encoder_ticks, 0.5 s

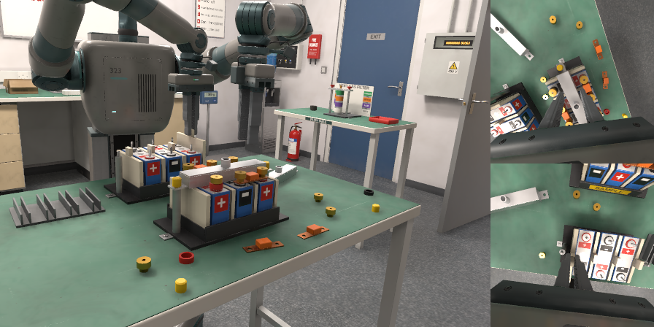R joints 123 -2 -100 117 -64 66 -82, 354 117 161, 0 1 -100, 21 -98 -1, 9. L joints 116 25 -110 84 -65 85 140, 665 141 203, 0 -1 -100, 100 -5 0, 41. Torso joints 649. Base. Camera 1440 -287 378, -85 46 -26, 47 88 5
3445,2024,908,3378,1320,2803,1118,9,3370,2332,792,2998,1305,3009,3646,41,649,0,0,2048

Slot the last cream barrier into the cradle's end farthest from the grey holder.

3433,2018,894,3384,1300,2791,1129,0,3370,2332,792,2998,1305,3009,3647,41,649,0,0,2048
